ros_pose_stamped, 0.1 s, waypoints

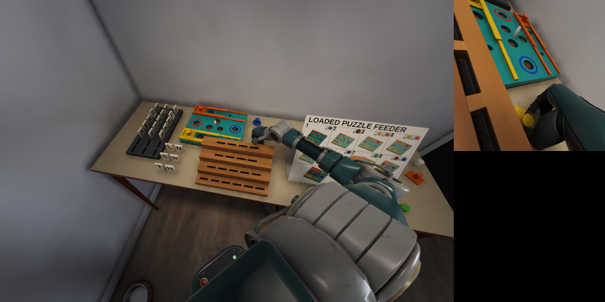R 450 -462 27, 0 0 -100, 99 -16 0, 7, tips 15 31 124, 16 61 126, 7 44 64, -10 41 57, -21 40 52. Base. Head -34 54. Camera 111 -47 691, 48 -33 -82, -57 -82 0
pose: {position: {x: 0.4504, y: -0.4617, z: 0.0268}, orientation: {x: 0.763, y: 0.646, z: 0.001, w: 0.002}}
gripper: {position: 0.0067}
thumb: {thumb_x: 0.0152, thumb_y: 0.0309, thumb_z: 0.1241}
index: {index_x: 0.0161, index_y: 0.0608, index_z: 0.1255}
middle: {middle_x: 0.0067, middle_y: 0.0444, middle_z: 0.0643}
ring: {ring_x: -0.0096, ring_y: 0.0408, ring_z: 0.0573}
little: {little_x: -0.0213, little_y: 0.0404, little_z: 0.0517}
base: {forward: 0.0000, left: 0.0000, turn_left: 0.000}
head: {pan: -0.602, tilt: 0.951}

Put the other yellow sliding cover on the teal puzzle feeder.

pose: {position: {x: 0.4504, y: -0.4617, z: 0.0268}, orientation: {x: 0.760, y: 0.650, z: -0.004, w: 0.003}}
gripper: {position: 0.0000}
thumb: {thumb_x: 0.0161, thumb_y: 0.0413, thumb_z: 0.1212}
index: {index_x: 0.0174, index_y: 0.0505, index_z: 0.1223}
middle: {middle_x: 0.0067, middle_y: 0.0454, middle_z: 0.0629}
ring: {ring_x: -0.0106, ring_y: 0.0418, ring_z: 0.0561}
little: {little_x: -0.0214, little_y: 0.0416, little_z: 0.0505}
head: {pan: -0.600, tilt: 0.951}
